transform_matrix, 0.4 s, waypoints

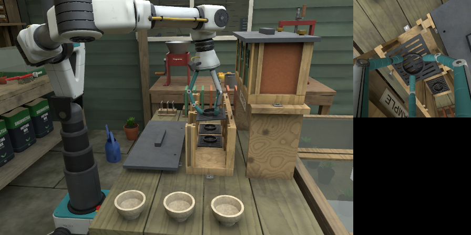R 642 -233 211, 12 0 -99, -47 88 -6, 50, tips 0 -30 198, 29 17 199, -27 16 199. Base. Camera 607 -1057 500, -10 93 -36, 100 9 -2
matrix: -0.873 -0.473 0.123 0.642 -0.476 0.879 0.001 -0.233 -0.108 -0.058 -0.992 0.211; gripper: 0.050; thumb: 0.000 -0.030 0.198; index: 0.029 0.017 0.199; middle: -0.027 0.016 0.199
base: 0.000 0.000 0.000

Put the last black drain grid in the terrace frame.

matrix: -0.874 -0.473 0.113 0.644 -0.475 0.880 0.012 -0.234 -0.105 -0.043 -0.994 0.111; gripper: 0.035; thumb: 0.000 -0.018 0.196; index: 0.010 0.006 0.194; middle: -0.008 0.008 0.194
